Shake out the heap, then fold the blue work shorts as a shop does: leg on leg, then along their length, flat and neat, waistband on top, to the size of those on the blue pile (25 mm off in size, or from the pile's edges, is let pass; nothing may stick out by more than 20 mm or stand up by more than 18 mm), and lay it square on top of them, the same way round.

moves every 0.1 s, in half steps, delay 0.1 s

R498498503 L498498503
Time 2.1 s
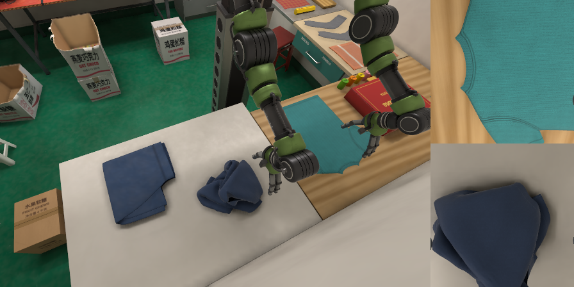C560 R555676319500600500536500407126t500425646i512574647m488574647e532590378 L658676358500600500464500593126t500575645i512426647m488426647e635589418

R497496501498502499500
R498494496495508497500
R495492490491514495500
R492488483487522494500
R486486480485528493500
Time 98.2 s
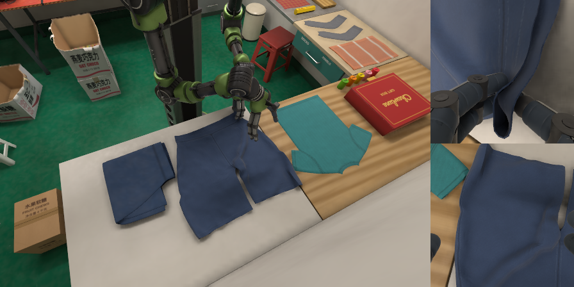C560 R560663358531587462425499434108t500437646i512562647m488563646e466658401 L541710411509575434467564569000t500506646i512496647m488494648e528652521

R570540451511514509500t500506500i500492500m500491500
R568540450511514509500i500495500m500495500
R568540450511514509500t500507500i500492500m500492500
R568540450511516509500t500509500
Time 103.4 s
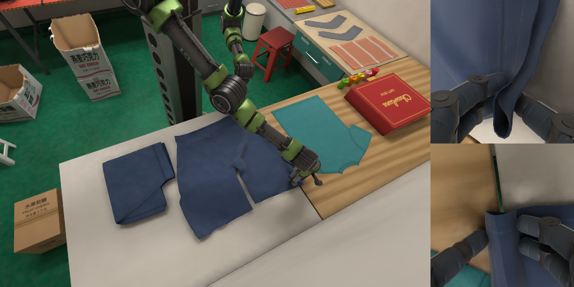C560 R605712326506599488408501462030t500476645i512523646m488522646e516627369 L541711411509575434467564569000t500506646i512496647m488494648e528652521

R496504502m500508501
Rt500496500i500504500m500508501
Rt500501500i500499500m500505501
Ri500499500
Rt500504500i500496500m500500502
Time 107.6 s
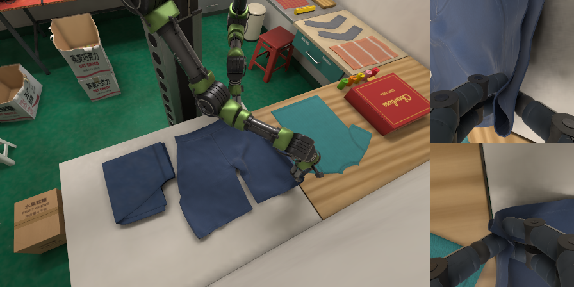C560 R599696324511597478408502462000t500496641i512508644m488508644e504641376 L537701410513568428506572569000t500506646i512497647m488494648e538651524

R464458485496500495500 L481480493505522465500
R463458484497500493500 L481482493505522465500
R462458486496500495500 L481482493506522466500
R462458486494500494500 L481482493506522466500
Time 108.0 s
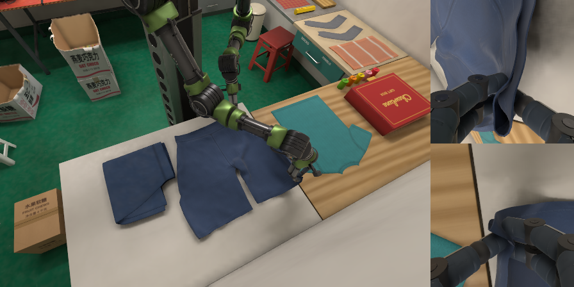C560 R594689322515596476408504461000t500496641i512508644m488508644e498644377 L535698408517567428529566569000t500506646i512497647m488494648e543652519

R462458486494500494500 L481482493505522468500
R460458485497500493500 L481482493505520468500
R463458484497498493500 L481482493506520466500
R463458484496498495500 L481480493506522466500
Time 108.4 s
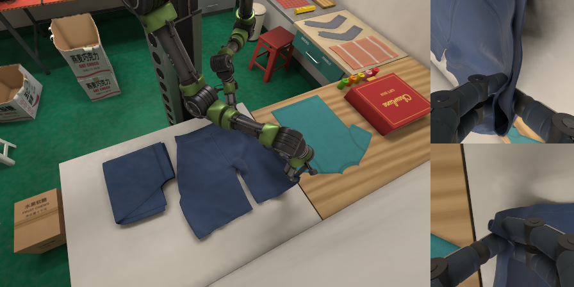C560 R587682319518595473408507461000t500496641i512508644m488508644e493647378 L532695407521566428549557566000t500506646i512497647m488494648e547654514

R463458484496500495500 L481480493505522465500
R462458486496500495500 L482482496506522466500
R463460487496500495500 L483482494505520468500
R468464487496500495500 L484484495505518473500
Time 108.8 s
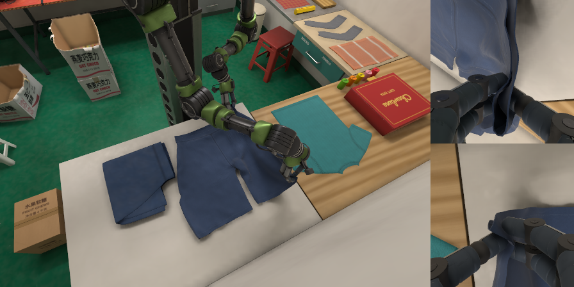C560 R582675316521593471409509460000t500496641i512508644m488508644e490649379 L529692406524565428567543561000t500506646i512497647m488494648e548655509

R473470491496500495500 L486488496503516476500
R481478493 L489490498501512482500
R488486497
L497496501
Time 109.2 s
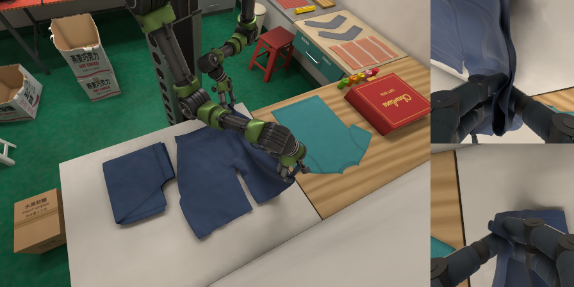C560 R578672314524592469409510460000t500496641i512508644m488508644e488650379 L527690405526563427576534556000t500506646i512497647m488494648e548656507

Lt500469479
L497500501501500498500
hold
hold
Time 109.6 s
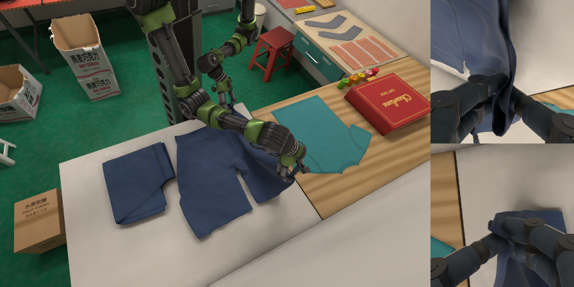C560 R578671314523592469409510460000t500496641i512508644m488508644e487650379 L527690405526563427576533556000t500506646i512497647m488494648e548656506

hold
hold
hold
R501496503 L498498503
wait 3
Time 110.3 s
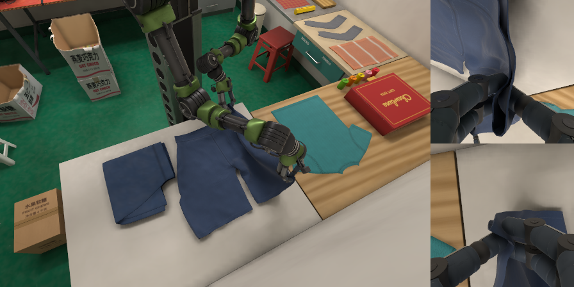C560 R578671315523592469409510460000t500496641i512508644m488508644e488650379 L527690405527563427576533556000t500506646i512497647m488494648e548656506

hold
R495486501498500499500
R491472504
R488462504497500498500
R488458504497500498500
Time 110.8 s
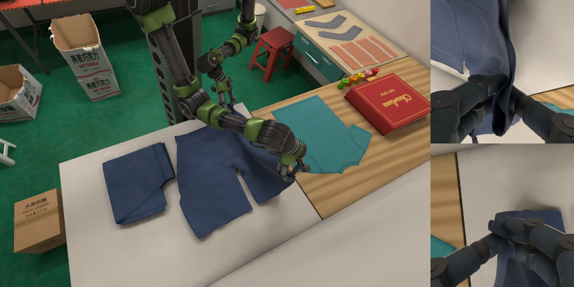C560 R577668315524592469409510460000t500496641i512508644m488508644e487650379 L527690405527563427576533556000t500506646i512497647m488494648e548656506

R488458504497500498500
R488460504497500498500
R492472505
hold
